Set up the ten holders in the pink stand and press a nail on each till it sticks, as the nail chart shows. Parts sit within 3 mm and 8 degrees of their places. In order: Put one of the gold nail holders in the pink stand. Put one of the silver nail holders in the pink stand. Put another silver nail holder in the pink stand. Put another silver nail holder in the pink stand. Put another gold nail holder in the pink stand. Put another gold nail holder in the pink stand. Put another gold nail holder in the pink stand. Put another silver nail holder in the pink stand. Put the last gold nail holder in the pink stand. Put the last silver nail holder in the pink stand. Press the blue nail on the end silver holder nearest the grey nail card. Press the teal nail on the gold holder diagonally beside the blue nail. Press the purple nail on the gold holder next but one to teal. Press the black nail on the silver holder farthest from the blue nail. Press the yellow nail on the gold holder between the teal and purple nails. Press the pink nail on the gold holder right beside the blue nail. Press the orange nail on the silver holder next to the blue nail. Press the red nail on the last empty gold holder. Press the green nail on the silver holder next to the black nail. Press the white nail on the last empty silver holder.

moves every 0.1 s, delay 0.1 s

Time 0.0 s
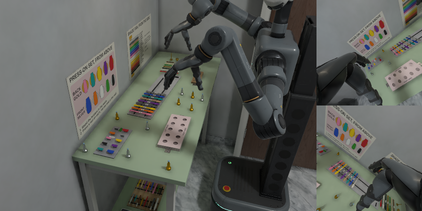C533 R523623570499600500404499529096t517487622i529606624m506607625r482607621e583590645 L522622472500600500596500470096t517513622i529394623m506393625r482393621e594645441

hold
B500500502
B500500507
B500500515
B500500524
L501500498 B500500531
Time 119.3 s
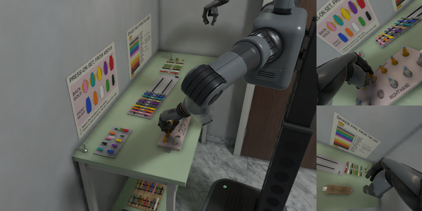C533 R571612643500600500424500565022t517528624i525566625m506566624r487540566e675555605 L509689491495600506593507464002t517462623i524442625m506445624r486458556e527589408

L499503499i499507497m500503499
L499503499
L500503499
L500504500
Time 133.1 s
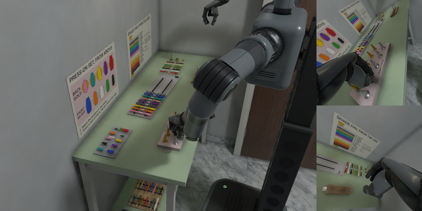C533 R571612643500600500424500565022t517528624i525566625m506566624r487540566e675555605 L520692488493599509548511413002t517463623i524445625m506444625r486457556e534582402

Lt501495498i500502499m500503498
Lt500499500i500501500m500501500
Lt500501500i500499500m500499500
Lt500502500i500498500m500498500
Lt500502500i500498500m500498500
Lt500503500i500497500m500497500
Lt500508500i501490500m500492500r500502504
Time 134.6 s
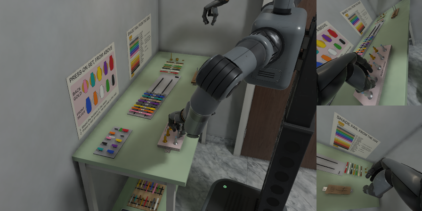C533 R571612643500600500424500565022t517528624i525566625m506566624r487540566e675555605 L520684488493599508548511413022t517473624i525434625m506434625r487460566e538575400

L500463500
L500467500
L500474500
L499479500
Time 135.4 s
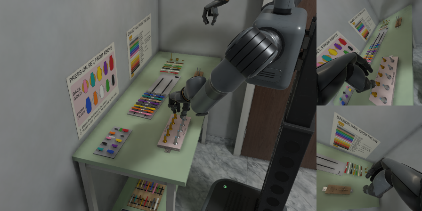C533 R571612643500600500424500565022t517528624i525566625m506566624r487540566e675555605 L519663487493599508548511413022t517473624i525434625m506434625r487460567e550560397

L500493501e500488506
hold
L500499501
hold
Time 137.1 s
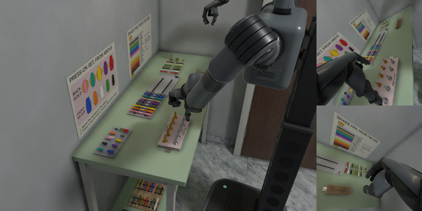C533 R571612643500600500424500565022t517528624i525566625m506566624r487540566e675555605 L520660488493599508548511413069t517513622i529399625m506456575r487460567e550555399

L483504494500492499500t500484499i499510500
L470508491499487499500t500486495i499512499
L459511487498482499500t500488488i499510494
L453512484498478499500t500488486i499511487
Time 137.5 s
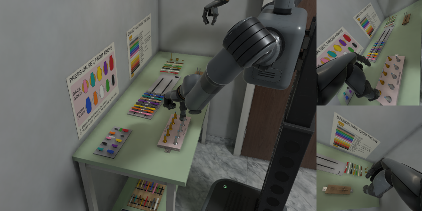C533 R571612643500600500424500565022t517528624i525566625m506566624r487540566e675555605 L512662485493600507558510419047t517496621i528409625m506456575r487460567e549557399

L449513483498477499500t500489490i499511486
L448514482498476498500t500490495i499510490
L448514482499476498500t500498499i499509496
L447513483499476499500t500496500i500502499
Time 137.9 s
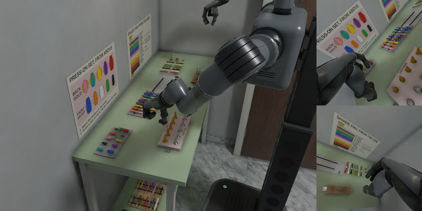C533 R571612643500600500424500565022t517528624i525566625m506566624r487540566e675555605 L488668477496600503584505447023t517480608i527425609m506456575r487460567e543571397

L447513483498476499500t500501500i500501500
L448515483498476499500t500497499i500502499m500500499r500500499
L449516484499476499500t500499500i500503500m500500501r500500501
L456516486500480499500t500500499i500502500m500501500r500501500
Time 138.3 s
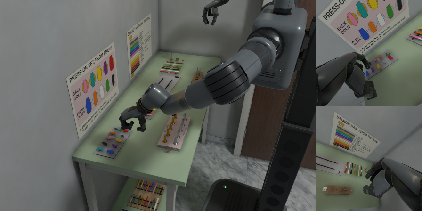C533 R571612643500600500424500565022t517528624i525566625m506566624r487540566e675555605 L468674470498600500597502475021t517479608i526428609m506456574r487460566e539583399

L465515489500485499500t500501500m500500501r500500501
L474514491499491500500t500499500i500501500r500500499
L480513493t500497500i500503499m500500498r500499498
L485514495t500499500i500499500m500500499r500499500
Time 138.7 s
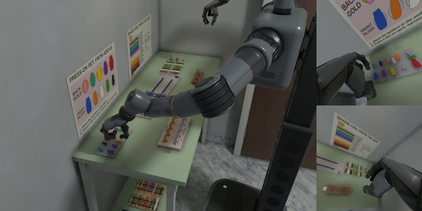C533 R571612643500600500424500565022t517528624i525566625m506566624r487540566e675555605 L452681465501600500600499498019t517479607i526430609m506456575r487460567e533595404

L488516497i500499500m500500501r500500501
L493518498m500500501
L497518499
L500512500
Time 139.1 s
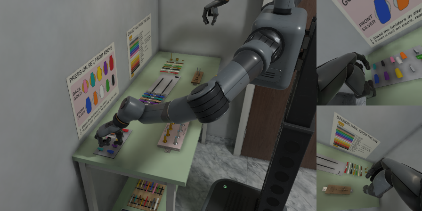C533 R571612643500600500424500565022t517528624i525566625m506566624r487540566e675555605 L447688464501600500600499499018t517478607i526430609m506456575r487460567e532601406

L500504500
hold
hold
hold
L500506500
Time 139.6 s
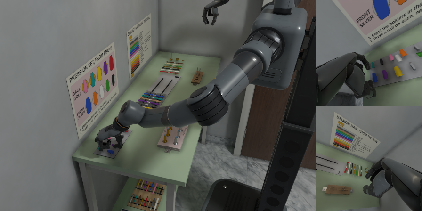C533 R571612643500600500424500565022t517528624i525566625m506566624r487540566e675555605 L447691463500600500600500499018t517478607i526430609m506456575r487460567e532603407

L500512500500501500500
L500514500
L500511500
hold
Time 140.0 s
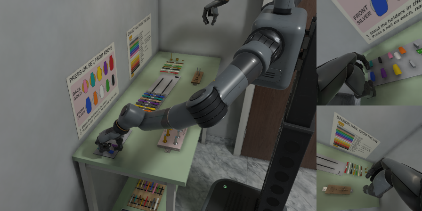C533 R571612643500600500424500565022t517528624i525566625m506566624r487540566e675555605 L447695463500600500600500498018t517478607i526430609m506456575r487460567e532606408

L500501500
L500500500
hold
Lt500497500i500502500
Lt500495500i500504500
Li500504500
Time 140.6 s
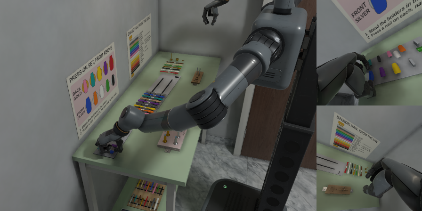C533 R571612643500600500424500565022t517528624i525566625m506566624r487540566e675555605 L447696463500600500600500498017t517477607i526430609m506456575r487460567e532607409

Li500504500
Lt500501500i500500501
Li500501500m500500499r500500499
Li500501499m500500498r500500498
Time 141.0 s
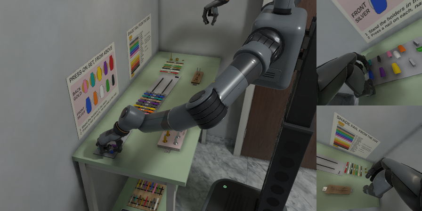C533 R571612643500600500424500565022t517528624i525566625m506566624r487540566e675555605 L447696463500600500600500498013t517474608i526433609m506456575r487460567e532607409

Lt500499500i500502499m500500497r500500497
hold
Lm500500498
Li500502500r500500499
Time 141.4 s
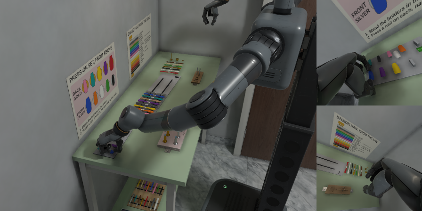C533 R571612643500600500424500565022t517528624i525566625m506566624r487540566e675555605 L447696463500600500600500498013t517475608i526434609m506456572r487460564e532607409

hold
hold
L500498500
L500495500
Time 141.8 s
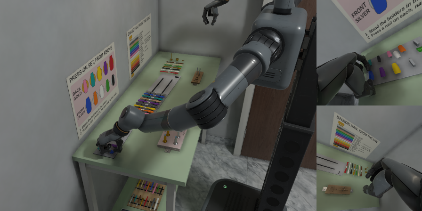C533 R571612643500600500424500565022t517528624i525566625m506566624r487540566e675555605 L447696463500600500600500498013t517475608i526434609m506456571r487460563e532607409

L500490500
L500485500e499486496
L500477500
L502472501
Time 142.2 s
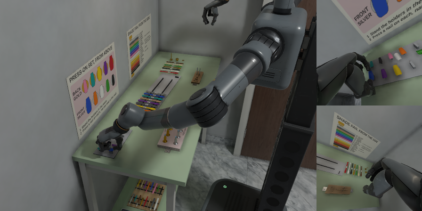C533 R571612643500600500424500565022t517528624i525566625m506566624r487540566e675555605 L447692463500600500600500498013t517475608i526434609m506456571r487460563e531604408

L508473504
L515477508
L528484513500499500500
L540491518
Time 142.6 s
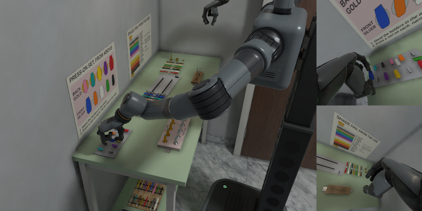C533 R571612643500600500424500565022t517528624i525566625m506566624r487540566e675555605 L450681465500600500600500498013t517475608i526434609m506456571r487460563e532596404

L551497518
L559499515500499499500
L563500511
L564500508e511490492
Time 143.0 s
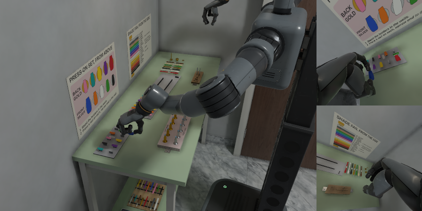C533 R571612643500600500424500565022t517528624i525566625m506566624r487540566e675555605 L472678472500600500600500499013t517475608i526434609m506456571r487460563e537592400

L563501505e510490493
L559501504500499499500e509495494
L544501503
L529501501
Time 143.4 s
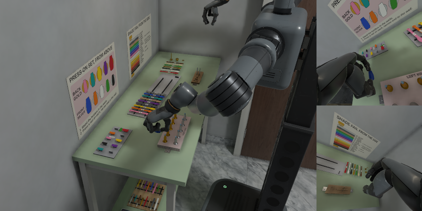C533 R571612643500600500424500565022t517528624i525566625m506566624r487540566e675555605 L499678475499600500600501500013t517475608i526434609m506456571r487460563e542588397

L523503502e512514494
L522504503e528534489
L522504501e544546487
L518506498e544541491
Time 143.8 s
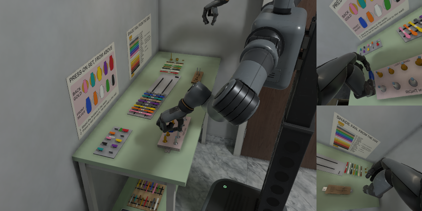C533 R571612643500600500424500565022t517528624i525566625m506566624r487540566e675555605 L510679476500600500600500500013t517475608i526434609m506456571r487460563e549596394

L510511498e526527498
L503512500e509514501
L500507501e502505501
Le500501501
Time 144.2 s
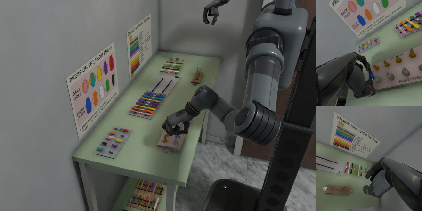C533 R571612643500600500424500565022t517528624i525566625m506566624r487540566e675555605 L516683476500600500600500500013t517475608i526434609m506456571r487460563e561608392

hold
hold
hold
hold
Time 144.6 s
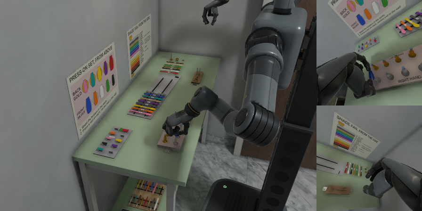C533 R571612643500600500424500565022t517528624i525566625m506566624r487540566e675555605 L516684476500600500600500500013t517475608i526434609m506456571r487460563e561608392

hold
hold
L499502500497505502500
L499505500494510503500
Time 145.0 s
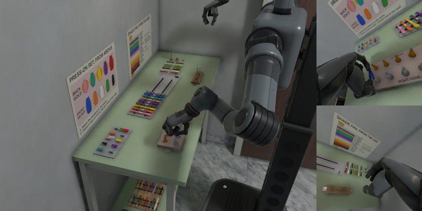C533 R571612643500600500424500565022t517528624i525566625m506566624r487540566e675555605 L515684476500600500600500500013t517475608i526434609m506456571r487460563e561608392

L500506501496508502500
L500505501
L500505500
L500506500
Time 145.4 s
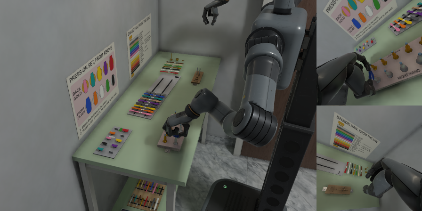C533 R571612643500600500424500565022t517528624i525566625m506566624r487540566e675555605 L515686476497600494599502490013t517475608i526434609m506456571r487460563e560609392

L501505500
L501504500
L500504500
hold
